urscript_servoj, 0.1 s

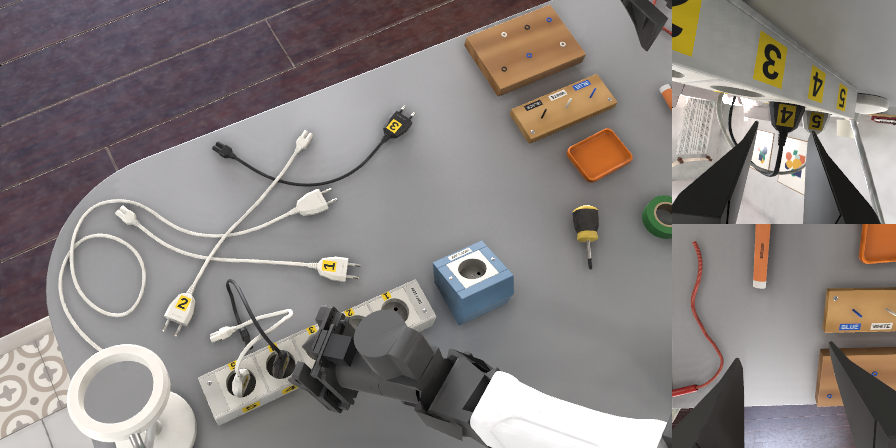R joints 0 24 75 80 88 3, 397 -293 122, 1 3 -100, 4 100 3, 75. L joints -19 -27 156 -8 100 4, 349 427 72, 75 44 -50, -49 87 3, 44. Camera 142 584 1082, 30 -28 -91, -63 -77 3
servoj([0.0010, 0.4177, 1.3133, 1.3990, 1.5419, 0.0440]) # right
rq_move(0) # right
servoj([-0.3290, -0.4718, 2.7215, -0.1473, 1.7469, 0.0698]) # left
rq_move(106) # left

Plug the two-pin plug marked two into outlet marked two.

servoj([-0.3004, -0.5076, 2.5670, 0.0699, 1.7628, -0.0236]) # left
